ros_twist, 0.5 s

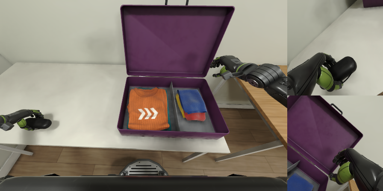R 554 -371 307, 47 2 -88, 88 8 47, 34, tips 15 22 125, 21 71 125, 4 71 125, -12 72 122, -27 73 109. L 356 620 86, -1 -1 -100, -99 11 1, 56, tips 16 -11 124, 21 -82 125, 4 -83 125, -12 -82 122, -27 -79 109. Base. Head 0 52. Camera 97 1 674, 62 0 -79, 0 -100 0

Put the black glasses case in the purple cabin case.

right_twist: {linear: {x: -0.001, y: 0.000, z: 0.000}, angular: {x: 0.00, y: 0.00, z: 0.00}}
right_gripper: {position: 0.034}
right_thumb: {thumb_x: 0.000, thumb_y: 0.000, thumb_z: 0.000}
right_index: {index_x: 0.000, index_y: 0.000, index_z: 0.000}
right_middle: {middle_x: 0.000, middle_y: 0.000, middle_z: 0.000}
right_ring: {ring_x: 0.000, ring_y: 0.000, ring_z: 0.000}
right_little: {little_x: 0.000, little_y: 0.000, little_z: 0.000}
left_twist: {linear: {x: 0.014, y: -0.089, z: 0.101}, angular: {x: 0.01, y: 0.00, z: 0.05}}
left_gripper: {position: 0.042}
left_thumb: {thumb_x: 0.000, thumb_y: 0.000, thumb_z: 0.000}
left_index: {index_x: 0.000, index_y: 0.000, index_z: 0.000}
left_middle: {middle_x: 0.000, middle_y: 0.000, middle_z: 0.000}
left_ring: {ring_x: 0.000, ring_y: 0.000, ring_z: 0.000}
left_little: {little_x: 0.000, little_y: 0.000, little_z: 0.000}
cmd_vel: {linear: {x: 0.000, y: 0.000}, angular: {z: 0.000}}
head: {pan: 0.00, tilt: 0.00}
